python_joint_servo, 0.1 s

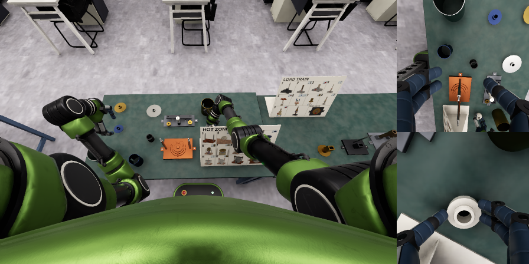R joints -9 31 35 32 -91 49, 552 -89 27, 0 0 -100, 68 -73 0, 45, tips 0 -31 145, 12 31 147, -12 31 146. L joints 35 2 136 23 -103 156, 406 397 355, -1 0 -100, 100 -3 -1, 62, tips 0 40 146, 12 -39 147, -12 -39 147. Torso joints 805. Base. Head 0 66. Camera 95 1 968, 41 0 -91, 0 -100 0
right.servo_j([-0.152, 0.544, 0.606, 0.563, -1.587, 0.850])
right.gripper.move(0.045)
right.move_thumb(0.000, -0.031, 0.145)
right.move_index(0.012, 0.031, 0.147)
right.move_middle(-0.012, 0.031, 0.146)
left.servo_j([0.613, 0.033, 2.365, 0.405, -1.791, 2.717])
left.gripper.move(0.062)
left.move_thumb(0.000, 0.040, 0.146)
left.move_index(0.012, -0.039, 0.147)
left.move_middle(-0.012, -0.039, 0.147)
torso.move(0.805)
base.move(0.000, 0.000, 0.000)
head.move(-0.002, 1.149)

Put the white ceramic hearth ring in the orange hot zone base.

right.servo_j([-0.186, 0.485, 0.778, 0.573, -1.675, 0.926])
right.gripper.move(0.030)
right.move_thumb(0.000, -0.020, 0.143)
right.move_index(0.012, 0.023, 0.145)
right.move_middle(-0.012, 0.022, 0.144)
left.servo_j([0.568, -0.039, 2.293, 0.404, -1.653, 2.655])
left.gripper.move(0.054)
left.move_thumb(0.000, 0.037, 0.146)
left.move_index(0.012, -0.037, 0.147)
left.move_middle(-0.012, -0.037, 0.147)
